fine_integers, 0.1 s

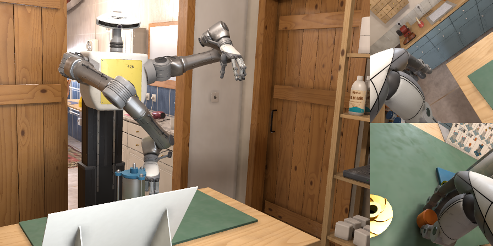R 474 -6 33, 0 -1 -100, 87 -49 0, 19, tips 16 33 134, 26 69 135, 6 66 135, -11 46 60. L 521 341 553, 0 0 -100, -100 0 0, 104, tips 9 10 133, 25 -112 135, 7 -113 135, -11 -113 131. Base. Camera 1878 -829 626, -81 56 -16, 56 83 4
47393,-556,3276,27138,15780,-107,1867,1566,3272,13371,2632,6931,13515,646,6587,13486,-1145,4619,5996,52146,34051,55275,22200,-22201,-24,10370,877,989,13310,2489,-11247,13484,650,-11254,13532,-1135,-11324,13128,0,0,0

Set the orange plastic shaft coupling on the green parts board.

47386,-546,2811,27143,15785,-68,367,1562,6056,12283,2323,5370,12965,582,5395,12988,-1146,4575,6046,52143,34026,55309,22206,-22208,-47,10370,877,989,13310,2492,-11248,13484,652,-11254,13532,-1135,-11324,13128,0,0,-1
